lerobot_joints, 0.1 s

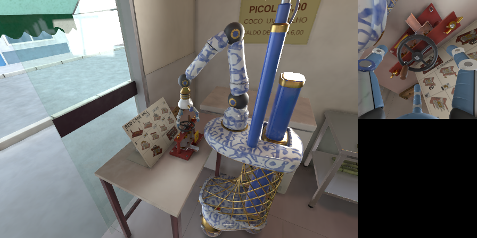R joints 22 6 44 136 -8 41 11, 341 98 210, 0 -2 -100, 96 29 0, 133, tips 0 -76 147, 64 37 147, -64 37 147. Torso joints 592. Base. Camera -55 913 772, 41 -75 -53, -89 -46 -4
{"j1.pos": 22.1, "j2.pos": 5.8, "j3.pos": 43.8, "j4.pos": 135.6, "j5.pos": -7.7, "j6.pos": 40.7, "j7.pos": 10.8, "grip.pos": 94, "thumb_x.pos": 0.0, "thumb_y.pos": -75.5, "thumb_z.pos": 146.9, "index_x.pos": 64.1, "index_y.pos": 37.0, "index_z.pos": 146.9, "middle_x.pos": -64.4, "middle_y.pos": 36.9, "middle_z.pos": 147.0, "t1.pos": 591.6, "forward.pos": 0.0, "left.pos": 0.0, "turn_left.pos": 0.0}

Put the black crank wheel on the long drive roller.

{"j1.pos": 23.7, "j2.pos": 1.2, "j3.pos": 44.0, "j4.pos": 133.4, "j5.pos": -2.5, "j6.pos": 46.1, "j7.pos": 5.5, "grip.pos": 95, "thumb_x.pos": 0.0, "thumb_y.pos": -76.4, "thumb_z.pos": 147.0, "index_x.pos": 65.3, "index_y.pos": 37.5, "index_z.pos": 146.8, "middle_x.pos": -65.7, "middle_y.pos": 37.8, "middle_z.pos": 147.0, "t1.pos": 591.6, "forward.pos": 0.1, "left.pos": 0.1, "turn_left.pos": 0.0}
